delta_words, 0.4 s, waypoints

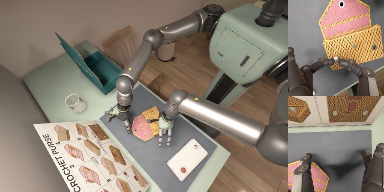R -188 744 263, -29 94 -18, -72 -9 69, 126, tips 0 -75 145, 23 102 130, 0 74 147, -23 102 130. L 50 740 232, -18 98 -2, -8 0 100, 8, tips 0 15 129, 23 -102 129, 0 -11 130, -23 -102 129. Base. Camera 801, -5 86 51, 100 6 0

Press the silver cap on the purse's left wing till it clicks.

R right 0t500500500i500501499m500500500r500501499 L down 13 close 8t500494500i500500500m500506500r500500500 B500500500
